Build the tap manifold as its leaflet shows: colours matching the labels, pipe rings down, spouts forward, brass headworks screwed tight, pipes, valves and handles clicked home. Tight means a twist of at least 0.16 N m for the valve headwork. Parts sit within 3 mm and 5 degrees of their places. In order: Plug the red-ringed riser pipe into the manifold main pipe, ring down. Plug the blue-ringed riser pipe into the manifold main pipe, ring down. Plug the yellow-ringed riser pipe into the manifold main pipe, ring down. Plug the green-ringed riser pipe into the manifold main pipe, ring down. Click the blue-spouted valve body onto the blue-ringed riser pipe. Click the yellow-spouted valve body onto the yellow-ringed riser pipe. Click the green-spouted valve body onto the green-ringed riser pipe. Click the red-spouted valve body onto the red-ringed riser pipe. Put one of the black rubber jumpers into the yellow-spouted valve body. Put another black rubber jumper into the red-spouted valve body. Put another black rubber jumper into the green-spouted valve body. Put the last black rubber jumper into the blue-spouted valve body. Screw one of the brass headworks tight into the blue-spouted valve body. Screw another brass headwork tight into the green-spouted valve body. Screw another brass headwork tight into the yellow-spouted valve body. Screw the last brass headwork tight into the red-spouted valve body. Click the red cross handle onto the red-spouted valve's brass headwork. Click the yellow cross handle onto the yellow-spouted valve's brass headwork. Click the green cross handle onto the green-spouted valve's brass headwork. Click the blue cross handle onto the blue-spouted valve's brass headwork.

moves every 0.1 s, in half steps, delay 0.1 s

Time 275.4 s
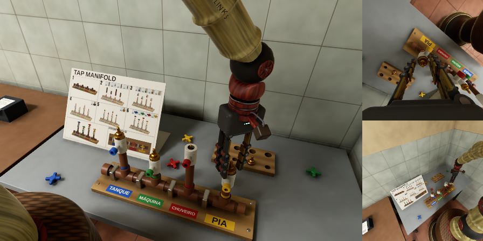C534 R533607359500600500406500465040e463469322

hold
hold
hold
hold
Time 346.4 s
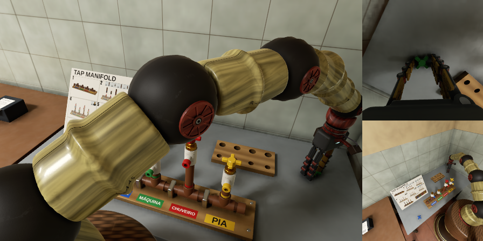C534 R621652399499600500408500461045e542536346

R497496497501500499460
R497496497500500500462
hold
hold
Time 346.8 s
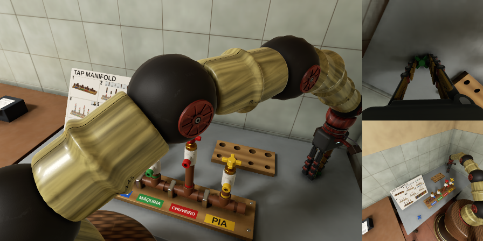C534 R621652399500600500408500461035e542536346

hold
hold
hold
R497490497
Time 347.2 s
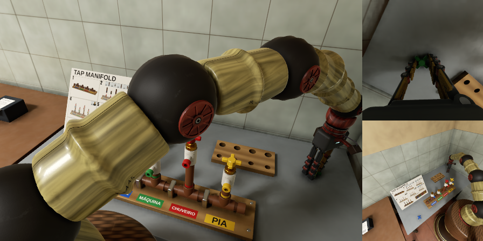C534 R621652399500600500408500461035e542536346

R496482499
R489466498
R473450497
R448438498
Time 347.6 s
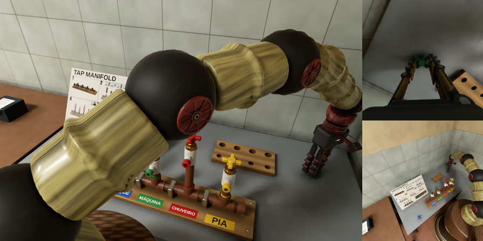C534 R618647399500600500408500461035e540530345

R422438496
R404444496500498500500
R394450497
R389456496
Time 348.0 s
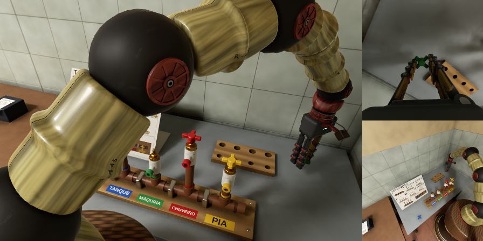C534 R600636398501600501408502460035e529509344

R389460496
R389462496497498503500
R388462498
R388462498500498503500
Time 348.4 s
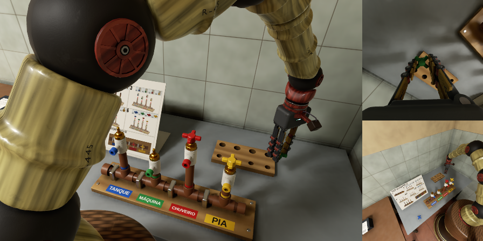C534 R578628398501600500408501460035e515494342

R389460496500498503500
R388460495
R388460498499498501500
R388462495
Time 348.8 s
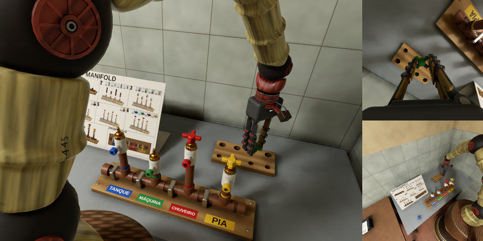C534 R555621397501600501409501459035e501483338

R389462493500498503500
R389460488500498503500
R390460486
R390460481
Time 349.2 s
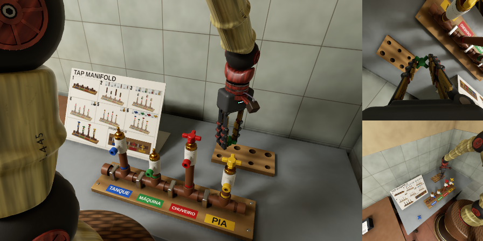C534 R532614395501600501409501458035e486473332

R390460478499498501500
R391460473
R394462470
R395462466499498504500
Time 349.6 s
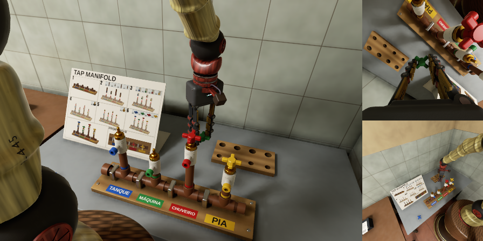C534 R510606390502600501410502457035e473465323

R395462463
R396464462
R402466464
R415474468499498501500
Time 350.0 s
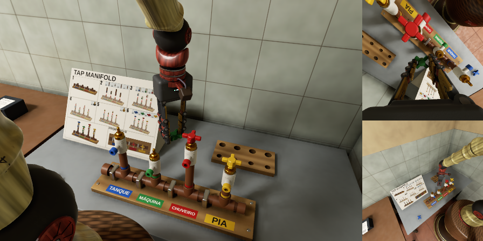C534 R489600383501600501410501456035e462459310

R430484473
R455500483
R480512492
R497516497
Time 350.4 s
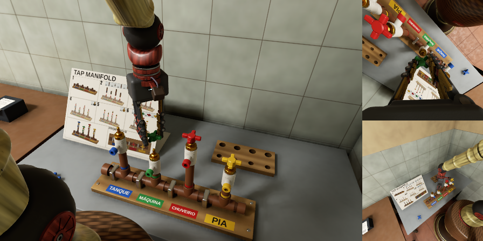C534 R478599379501600500411501455035e458458306

R501510499
R501502499
hold
hold
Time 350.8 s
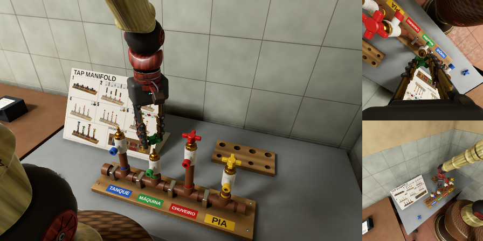C534 R479601379500600500411500455035e459459307

hold
hold
R503498500
hold
hold
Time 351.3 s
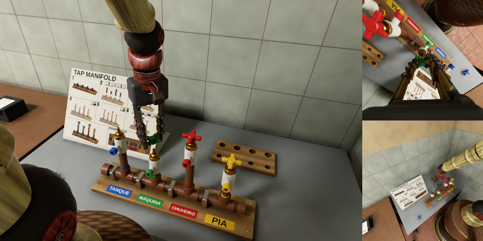C534 R479601379500600500411500455035e459459307

hold
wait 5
R501498496
R502500491
R501502487
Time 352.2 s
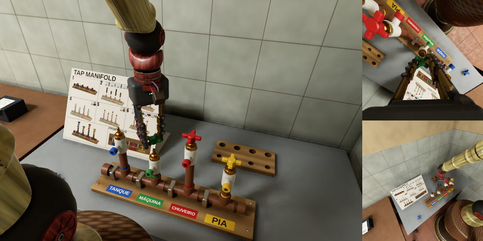C534 R479601379500600500411500455035e459459307

R502502486500498500500
R504502487
R504502490
R502504491
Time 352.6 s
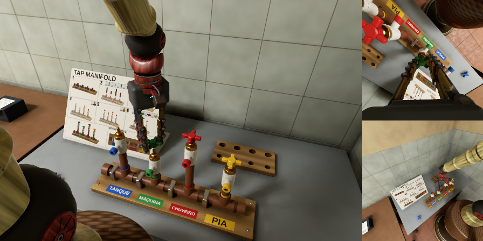C534 R479603376500600500411500454035e459459306

R501506493
R500508494
R500508497
R500510497
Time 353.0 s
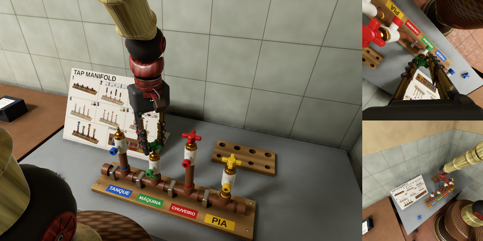C534 R480605376500600500411500455035e459459307

R501510499
R500510497
R500508497
R500510497
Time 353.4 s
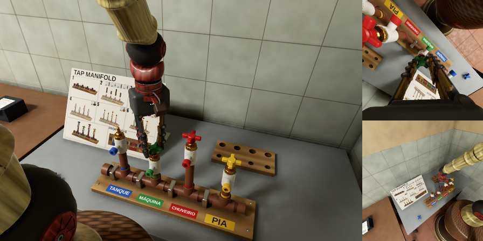C534 R480607376500600500411500455035e460460309

R500510497
R500512497
R500518497500498500500
hold
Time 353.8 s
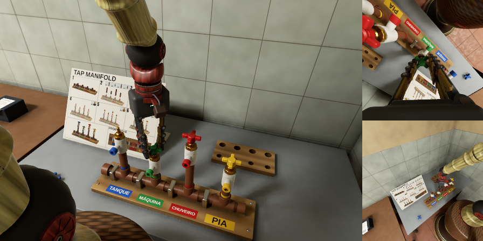C534 R479608376500600501411501454035e460460310

hold
R500506497500500500500
R500496497
R500492497
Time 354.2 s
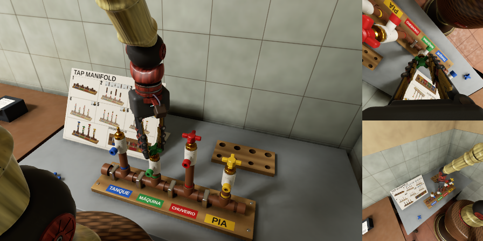C534 R480608376500600500411500454035e460460310

hold
hold
R500494497500500500516
R500496497
hold
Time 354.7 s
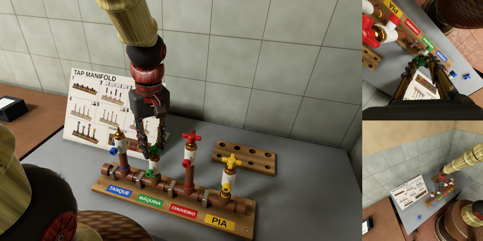C534 R480608376500600500411500454035e460460309

hold
hold
hold
hold
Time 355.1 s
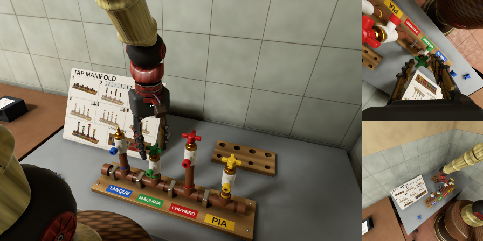C534 R479607376500600500411500454051e460460309

hold
R501492499
R500484497500500500505
R500464497
R494446497
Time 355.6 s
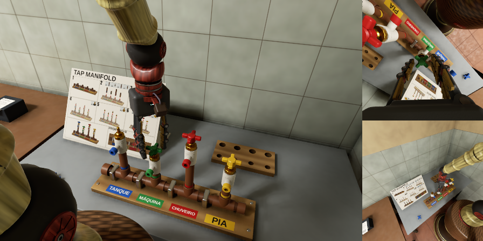C534 R479606376500600500411500454051e459459307

R475428501500496500500
R448422504500494500500
R421432509500492500500
R401450510500488500500
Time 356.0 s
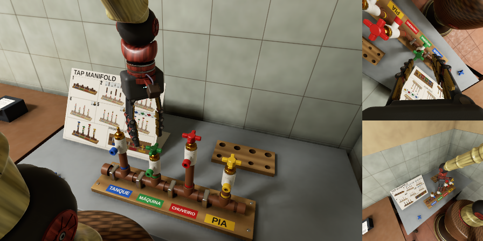C534 R472591376500600501412501452056e455455296

R390472513499486501500
R386490512499486501500
R387510513500488503500
R391530512500488503500
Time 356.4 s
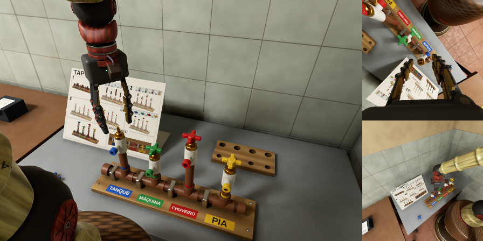C534 R450587379502600500417502444056e452455296

R397548509499486504500
R403562508499486504500
R410570509502486504500
R415576509502486504500
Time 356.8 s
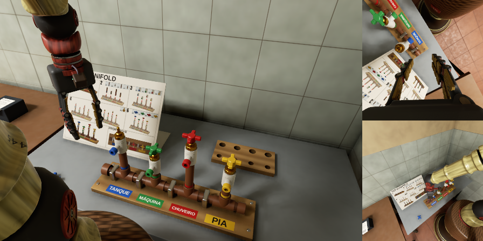C534 R429598382502600500423501436056e446459309

R418580506502488504500
R421584506500488503500
R424586506500486503500
R424586506500486503500
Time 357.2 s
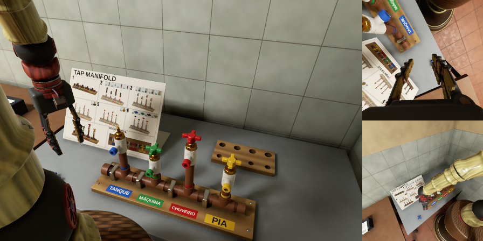C534 R411614384501600500429501430056e436466324

R425584507503488503500
R428582507503488503500
R436576504
R448570504500496503500
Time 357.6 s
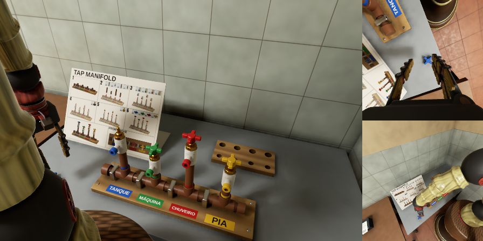C534 R396632386501600500435501424056e423477336

R468556503
R484542499
R497524497
R500512497
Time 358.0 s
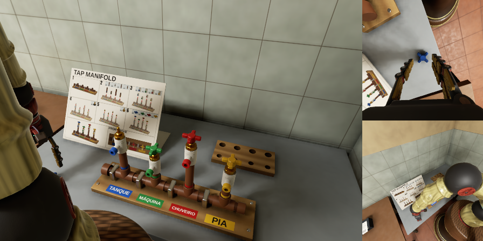C534 R390643386501600500436500423056e418484341

hold
R501500499
hold
hold
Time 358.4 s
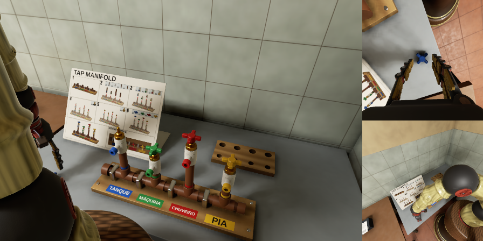C534 R389644386500600500436500423056e418484342

hold
hold
R503496500
hold
hold
R503496497
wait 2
R501504499
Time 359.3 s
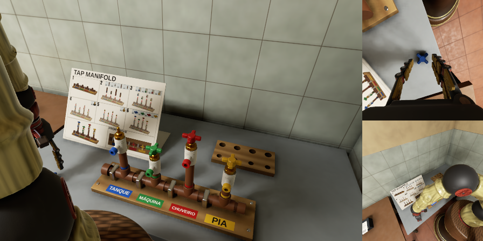C534 R390644386500600500436500423056e418484342

R500512497501500501494
R501526496
R501532496
R503528497
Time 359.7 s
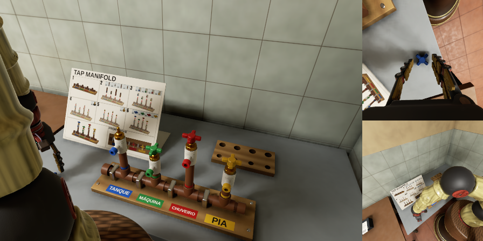C534 R389649386500600500436500423056e416487344

R503516497
R503506497
hold
hold
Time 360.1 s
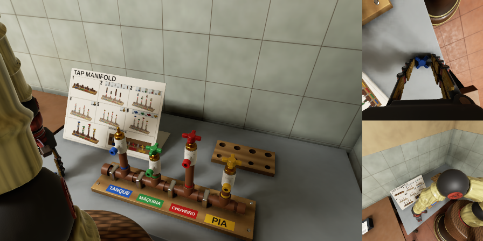C534 R390652386500600500436500423050e415489345

R501496499500500500460
R501496499500500500460
R501496499500500500460
R501496499500500500460
